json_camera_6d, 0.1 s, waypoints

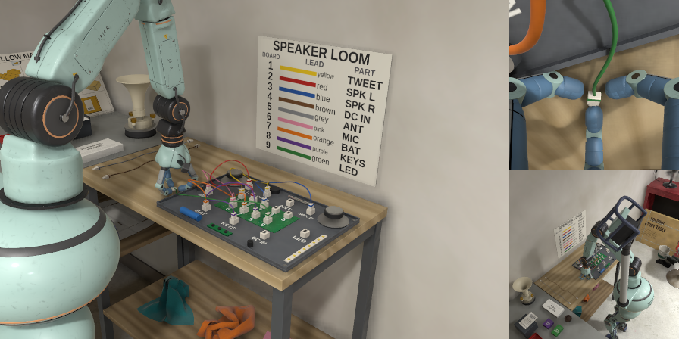R -229 61 1389, -5 89 46, -100 -5 -2, 24, tips 0 -19 132, 18 10 132, -18 10 133. Base. Camera 603, 2 -92 -39
{"arm": {"position": [-0.229, 0.061, 1.389], "rotation": [-0.005, 0.456, -0.890, -0.999, -0.046, -0.018], "gripper": 0.024, "thumb": [0.000, -0.019, 0.132], "index": [0.018, 0.010, 0.132], "middle": [-0.018, 0.010, 0.133]}, "base": [0.000, 0.000, 0.000]}

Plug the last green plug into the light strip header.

{"arm": {"position": [-0.228, 0.059, 1.389], "rotation": [-0.008, 0.458, -0.889, -0.998, -0.052, -0.017], "gripper": 0.022, "thumb": [0.000, -0.019, 0.132], "index": [0.015, 0.008, 0.131], "middle": [-0.015, 0.008, 0.131]}, "base": [0.000, 0.001, 0.000]}
